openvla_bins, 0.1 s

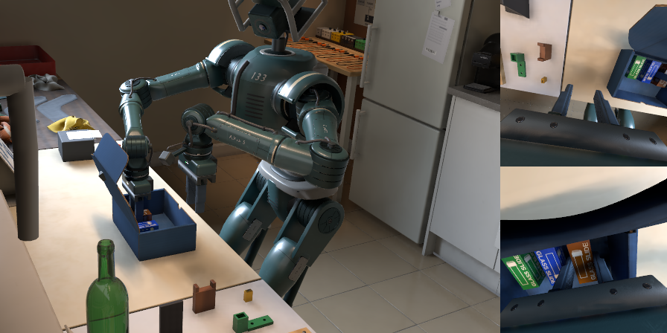R -318 140 1726, -6 92 39, -47 -37 80, 33. L -129 87 1450, -7 92 38, -47 -36 80, 40. Base. Camera 1602, 6 -92 -38

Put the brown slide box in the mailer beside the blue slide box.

128 128 128 128 128 128 58 128 128 128 128 128 128 93 128 128 128
